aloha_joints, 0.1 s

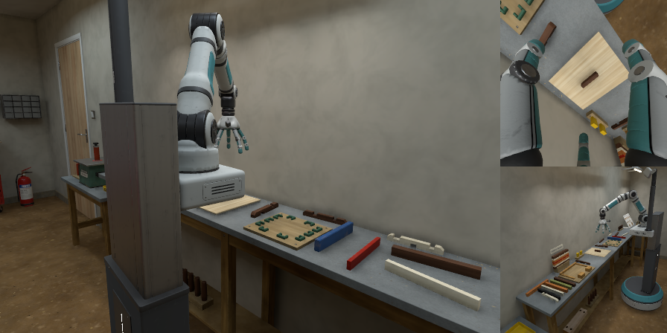R joints -45 25 96 0 59 -46, 454 395 290, 0 -1 -100, 0 100 -1, 158, tips 0 -90 147, 85 -28 147, 53 73 147, -53 73 147, -85 -28 147. Torso joints 816. Base. Camera -356 -754 484, 62 76 -19, 78 -63 1
[-0.777, 0.435, 1.671, 0.001, 1.036, -0.795, 1.00, 0.000, -0.090, 0.147, 0.085, -0.028, 0.147, 0.053, 0.073, 0.147, -0.053, 0.073, 0.147, -0.085, -0.028, 0.147, 0.816, 0.000, 0.000, 0.000]

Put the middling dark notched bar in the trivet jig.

[-0.775, 0.431, 1.675, 0.003, 1.034, -0.798, 1.00, 0.000, -0.090, 0.147, 0.085, -0.028, 0.147, 0.053, 0.073, 0.147, -0.053, 0.073, 0.147, -0.085, -0.028, 0.147, 0.816, 0.003, -0.043, 0.000]
